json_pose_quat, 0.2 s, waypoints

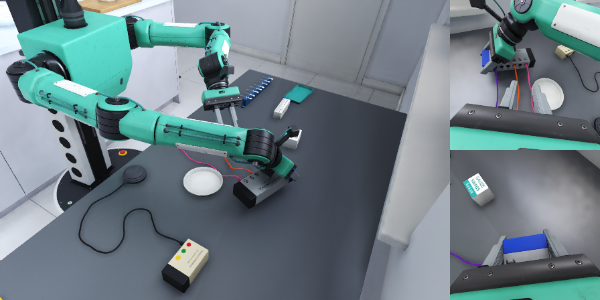R 898 -142 50, 31 58 -76, 88 -47 0, 70. L 710 -143 147, 54 -62 -58, -75 -66 0, 31. Camera 967 -825 672, -28 71 -64, 92 39 3
{"right": {"position": [0.898, -0.142, 0.050], "rotation": [0.180, -0.804, -0.483, -0.298], "gripper": 0.070}, "left": {"position": [0.710, -0.143, 0.147], "rotation": [0.192, 0.809, -0.367, 0.418], "gripper": 0.031}}

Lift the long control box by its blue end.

{"right": {"position": [0.892, -0.145, 0.083], "rotation": [0.164, -0.826, -0.446, -0.302], "gripper": 0.060}, "left": {"position": [0.712, -0.155, 0.146], "rotation": [0.191, 0.808, -0.366, 0.419]}}
